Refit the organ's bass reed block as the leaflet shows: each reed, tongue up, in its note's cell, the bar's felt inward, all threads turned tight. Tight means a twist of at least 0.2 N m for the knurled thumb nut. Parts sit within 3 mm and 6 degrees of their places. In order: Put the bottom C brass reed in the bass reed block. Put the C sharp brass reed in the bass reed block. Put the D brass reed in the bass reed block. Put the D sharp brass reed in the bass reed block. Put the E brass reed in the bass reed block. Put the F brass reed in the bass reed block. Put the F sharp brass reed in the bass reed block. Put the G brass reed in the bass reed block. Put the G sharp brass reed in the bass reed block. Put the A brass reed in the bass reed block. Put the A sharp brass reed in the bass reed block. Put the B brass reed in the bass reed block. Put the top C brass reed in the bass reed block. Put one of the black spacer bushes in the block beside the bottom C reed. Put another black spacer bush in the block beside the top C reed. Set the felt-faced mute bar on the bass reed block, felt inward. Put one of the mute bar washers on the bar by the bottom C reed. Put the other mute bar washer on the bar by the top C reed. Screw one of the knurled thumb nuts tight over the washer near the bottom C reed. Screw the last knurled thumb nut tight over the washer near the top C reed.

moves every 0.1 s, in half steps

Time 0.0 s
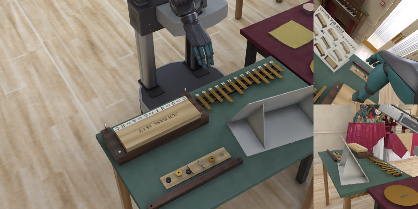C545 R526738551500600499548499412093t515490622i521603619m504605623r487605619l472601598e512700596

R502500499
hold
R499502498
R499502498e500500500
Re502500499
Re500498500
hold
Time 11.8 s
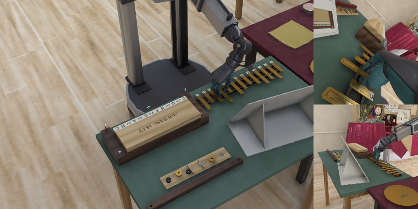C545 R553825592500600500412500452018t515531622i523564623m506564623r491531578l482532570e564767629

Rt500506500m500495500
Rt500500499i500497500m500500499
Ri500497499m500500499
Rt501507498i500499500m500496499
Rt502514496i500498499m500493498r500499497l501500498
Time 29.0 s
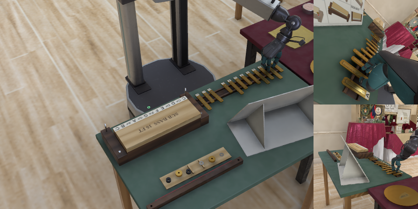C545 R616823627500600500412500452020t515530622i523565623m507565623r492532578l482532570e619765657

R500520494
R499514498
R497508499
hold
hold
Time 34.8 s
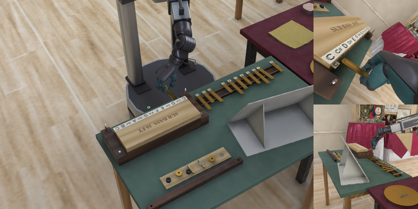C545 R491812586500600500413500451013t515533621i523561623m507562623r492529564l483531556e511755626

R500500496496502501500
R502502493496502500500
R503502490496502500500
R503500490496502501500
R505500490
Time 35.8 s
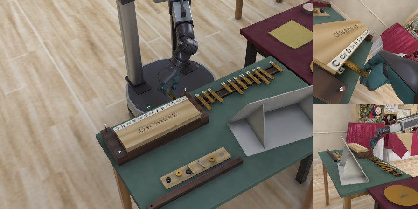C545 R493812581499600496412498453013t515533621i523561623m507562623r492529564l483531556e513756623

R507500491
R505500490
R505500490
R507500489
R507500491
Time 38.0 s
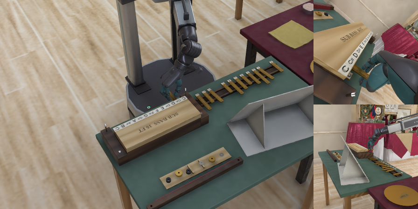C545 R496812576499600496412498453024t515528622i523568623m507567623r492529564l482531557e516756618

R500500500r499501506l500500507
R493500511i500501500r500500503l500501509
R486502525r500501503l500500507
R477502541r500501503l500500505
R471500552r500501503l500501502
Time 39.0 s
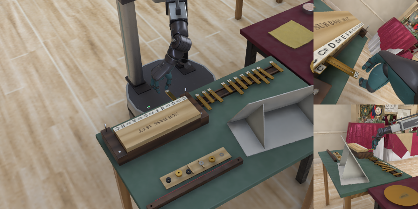C545 R485813588500600498408500461026t515527622i523568623m507568623r491532577l481532569e507756627

R507500474l501500501
R515498471
R518498468
R521498464
R522498462
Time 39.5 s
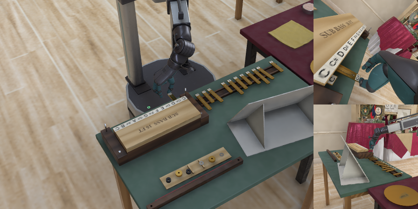C545 R488812580500600500407500462025t515527622i523568623m507568623r491531578l482532570e511756618

R524498457
R524500457
R519500465
R512500476
R509500484
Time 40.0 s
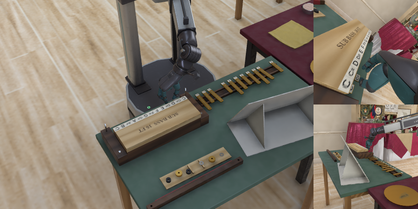C545 R493812570500600500407500462026t515527622i523568623m507568623r491531578l482532570e515756608

R508500486
hold
hold
hold
R493492511t501502500i501497500m500497500
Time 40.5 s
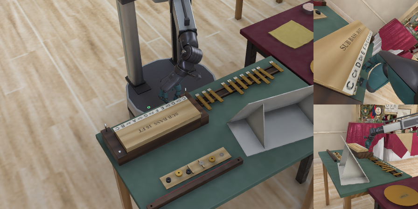C545 R494812569500600499407500462025t514527622i523568623m507568623r491531578l482532570e516756607

R487486522t501504499i500496499m500498499r500500499
R488476526t501510498i500493499m499495499r500499496l501500497
R491470523t501514496i499492498m499493498l502499496
R502472523t500497501i500502501m500502501r500500501l500500501
R517478528t499494502i500504501m500503501
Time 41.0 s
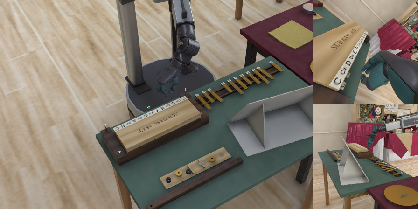C545 R492806575500600499407500462008t516538619i523561622m506562622r491531576l483531567e514750614

R538480537l500501502
R556482545500498500500l500501502
R572486554500496500500
R582490559
R589494558502498499500r500500499
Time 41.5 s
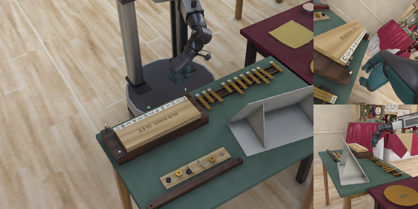C545 R508801589500600498408499461020t515530622i523565623m506565623r491531579l482532571e527746627

R592498557502496499500
R593504554502496499500
R595508552502496499500
R595512547
R596516545502496499500
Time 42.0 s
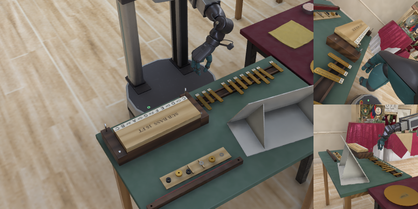C545 R534802604500600499409499458020t515530622i523565623m506565623r491531578l482532571e547747641

R598520544
R599522541502498499500
R598522540501496497500
R597520540
R597520542504496499500
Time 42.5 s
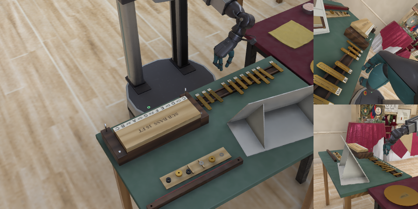C545 R560807616500600499411499455020t515530622i523565623m506565623r491531578l482532571e568751651

R597520542
R597520542502498499500
R597520542501496497500
R589518537
R574514532502498499500
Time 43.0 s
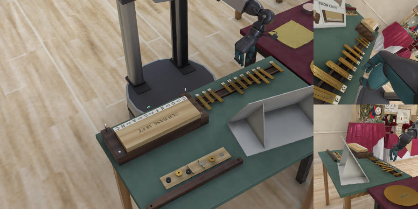C545 R586812628500600499412499453020t515530622i523565623m506565623r491531578l482532571e590756660

R553510522
R535506512
R517504504
R504502500
hold
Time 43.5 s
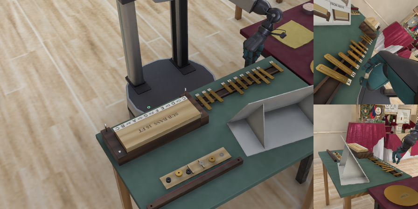C545 R595814632500600500412500452020t515530622i523565623m506565623r491531578l482532571e598757662

hold
hold
R504506488
R508512476
R514520463
R516524453
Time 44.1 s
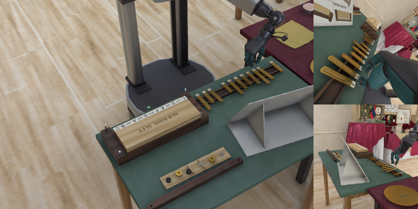C545 R596816627500600500412500452020t515530622i523565623m506565623r491531578l482532571e600759658

R518526451
R515526456
R510526470
R505526485499500498500
R500522494
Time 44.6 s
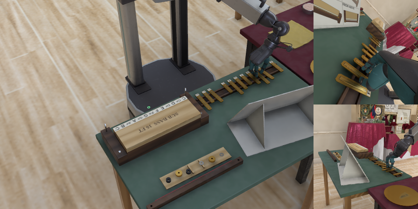C545 R600824618500600500412500452020t515530622i523565623m506565623r491531578l482532571e604766649

R499514498
hold
R499502498
hold
hold
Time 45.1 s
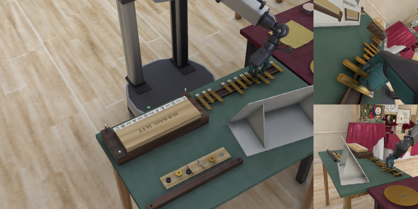C545 R600825618500600500412500452020t515530622i523565623m506565623r491531578l482532571e604768649

Rt500501500i500497499m500499500
Rt500505500i500494499m500496500
hold
Rt501500500i500499500m500496500
Rt501504498i500501500m500499499l501500500
Rt501510496i499498499m500497498r500499496l501499498
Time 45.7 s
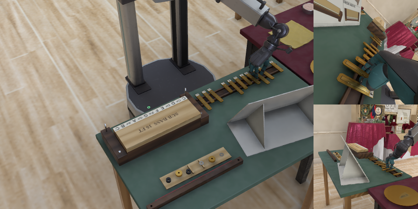C545 R600825618500600500412500452016t515532622i524562623m506563623r491531578l482532570e604768649

Rt501516494i499495498m500495497l502499496
Ri499493498m500493497r500499496
R499498498t501513496r500499496l502499496
R499484498r500499496l501499496
R497470499r500499496l501499496
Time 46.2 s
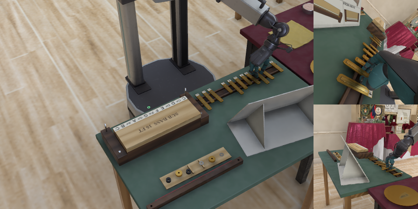C545 R600824618500600500412500452013t515534621i523562622m506563622r492530573l483531564e604767649

R497460499r500499496l501499496
R495458498r500499496l501500497
R485462495r500499496l501500497
R473464491r500499496
R454466485r500499496l500501498
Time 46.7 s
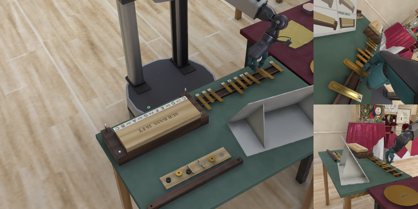C545 R596813617500600500412500452013t515534621i523562622m506563622r492528568l484530559e601757649

R435466480
R418466476
R408466473r500500497l500500499
R403468470
R401470471
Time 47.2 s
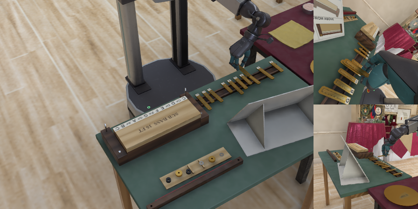C545 R572804610501600500412501452013t515534621i523562622m506563622r492528565l483531556e581749645

R401472471
R401474471
R401476471
R401478471
R401480471
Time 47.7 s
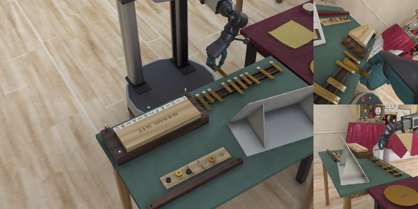C545 R545797603501600500412501452013t515534621i523562622m506563622r492528564l483531556e558743641

R401482471
R399484472501498502500
R399490472
R400500474
R400508474498500501500
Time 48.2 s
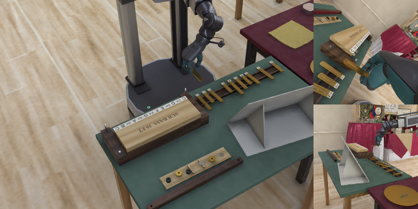C545 R518795595501600501413501451013t515534621i523562622m506563622r492528564l483531556e535740636

R399518476
R400528478
R405536481
R411540480
R424540480
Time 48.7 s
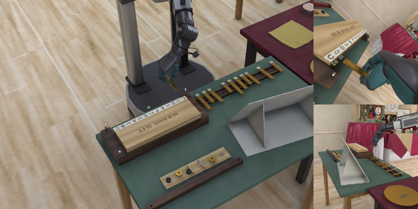C545 R492803590501600500413501451013t515534621i523562622m506563622r492528564l483531556e513746631

R438538479
R459534477
R478526476
R494520479t500512496r500501498
R503516480
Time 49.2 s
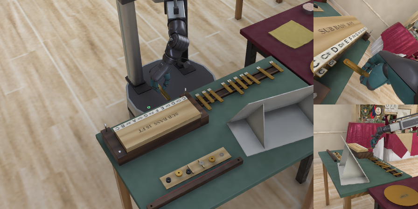C545 R484810584500600500413500451013t515534622i523562622m506563622r492528564l483531556e505753625

R508512482
R509510484
hold
R502502495
hold
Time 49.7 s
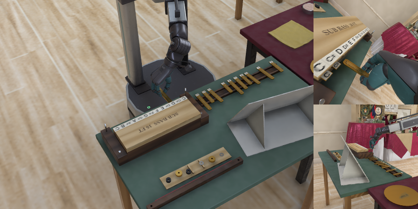C545 R485812582500600500413500451013t515534622i523562622m506563622r492528564l483531556e506755622

hold
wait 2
R502500495497502499500
R503500490
R503502490496502500500
R503500490496502500500
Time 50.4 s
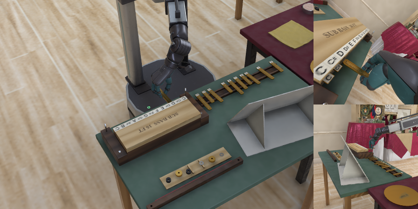C545 R486812580501600497412499453013t515534622i523562622m506563622r492528564l483531556e507756622

R505500490
R507500489
R507500489
R505500490
R505500490
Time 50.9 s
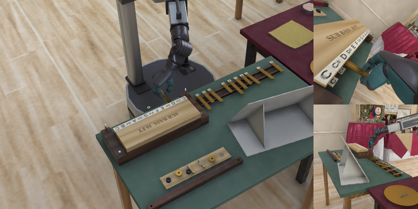C545 R487812578501600497412499453013t515534622i523562622m506563622r492528564l483531556e508756619

R507500489
R507500489
R507500489
R507500491
R507500491
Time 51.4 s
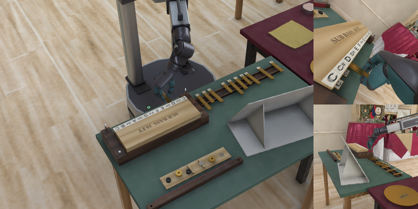C545 R489812575501600497412499453013t515534622i523562622m506563622r492528564l483531556e509756617

R505500490
R505500490
R507500489
R507500489
R507500489
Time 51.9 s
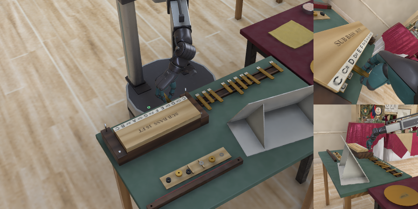C545 R490812572501600497412499453013t515534622i523562622m506563622r492528564l483531556e510756614

R505500492
R503500497
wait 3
Rt501509497i500495499m500495498
Rt500503499i500498500m500498500r500500499
Rt500499500i500501500m500501500r500499500
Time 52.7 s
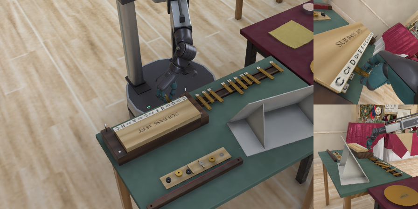C545 R491812572501600497412499453015t515533622i524563623m506563623r492528564l483531556e511756614

Rr499500500
Rt500499500i500501500m500501500r500501500
Ri500501500m500501500r500501500
Rt500497500i500503500m500503500
Rr500500499
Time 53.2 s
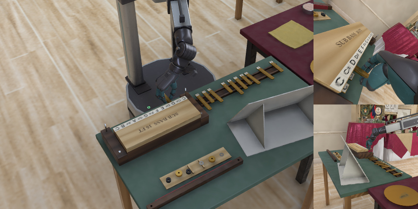C545 R491812572501600497412499453020t515531622i524566623m506566622r493529564l483531556e511756614

Rt500496500r500500502l500500502
Rr499500503l500500508
R498500501r499501510l500500507
R492502514i500501500m500501500l500501510
R485502529
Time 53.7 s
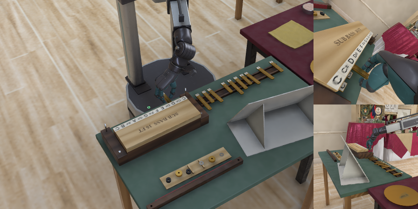C545 R489813574501600497412499453025t515528622i524567623m506568622r492530574l482531566e510756615

R475500546r500501503
R466500556500502500500r500501502l500502504
R461500543503508501500r500501502l500501502
R464502518504514500500l500501502
R475502497504514500500
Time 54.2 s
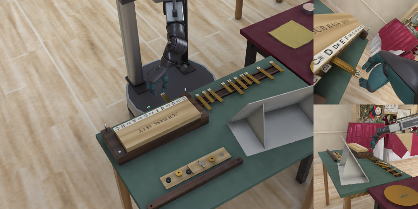C545 R480813584501600498409500459025t515528622i524568623m506568622r492531578l482532569e504756624

R487502483503510501500
R503500475503506501500l500500501
R514498469
R519498465
R520498462
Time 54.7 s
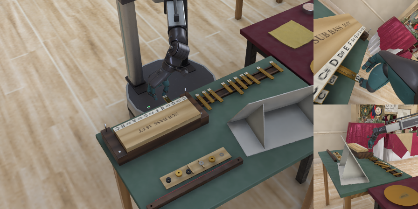C545 R482812576500600500407500462025t515528622i524568623m506568622r492531578l482532570e505756615

R524498457
R525498454
R522500462
R517500472
R511498479
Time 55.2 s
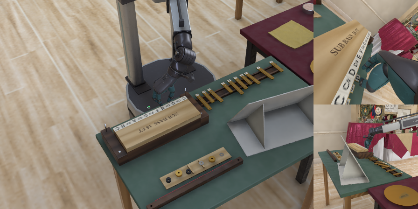C545 R488812567500600500407500462025t515528622i524568623m506568622r492531578l482532570e510756605

R509498484
R505500492
hold
hold
R493496511t501502500i500499500m500497500
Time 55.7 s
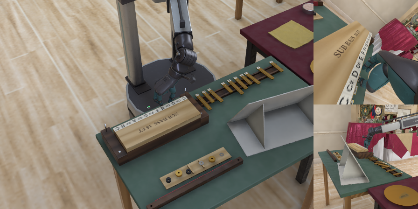C545 R488812566500600499407500462025t514528622i524568623m506568622r492531578l482532570e511756603

R487488522i500498500
R487474527
R490464525t501503499i500501500
R501466525t501508498i500498500m500497499r500499497l501500498
R513472529500498500500t500500501i500499500m500500501r499500500l500501501
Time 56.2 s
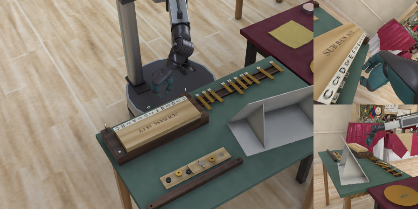C545 R486805572501600499407500462018t515532621i524566623m506565622r492531577l482532570e509750611

R529478536500496500500t500501500i499500500m500499500l500500501
R545484545501496502500t500496501i500500501m500501500r500501501l500501502
R565492552501494502500m500501500
R576500554502494499500
R584508552502494499500l501500500
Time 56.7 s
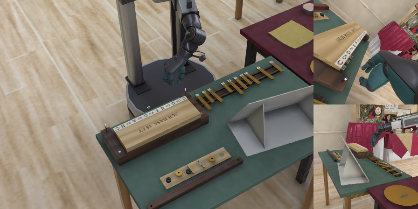C545 R502802586500600499409500458020t515530622i524565623m506565623r492532578l481533571e520746624

R586516546502494499500
R579524534502494499500
R565530520502494499500
R552536508
R541536501502496499500
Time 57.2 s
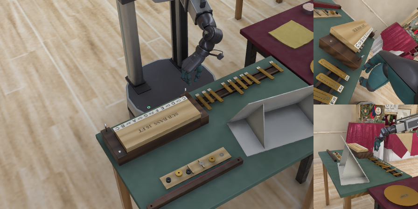C545 R521809594499600500412499453020t515530622i524565623m506565623r492532578l482532570e535752632

R526534496
R513526495
R507516495
hold
hold
hold
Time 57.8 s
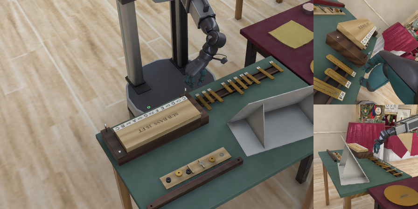C545 R524814593500600500412500452020t515530622i524565623m506565623r492532578l482532570e538757632

hold
R505506490
R509514477
R514520465
R518524457
